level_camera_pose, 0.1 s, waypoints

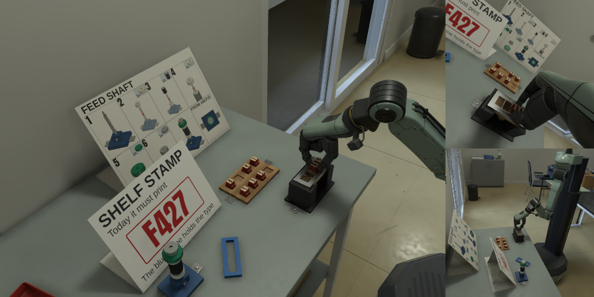R 197 651 706, -3 100 2, -75 -4 66, 4, tips 21 39 148, 21 71 150, 9 54 76, -14 51 67. Camera 749, -4 64 77, 100 7 0
R549663427497600502425496566004t500500500i500500500m500500500r500500500

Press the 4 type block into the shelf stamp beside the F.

R549663427498600502425497566000t502510497i502490497
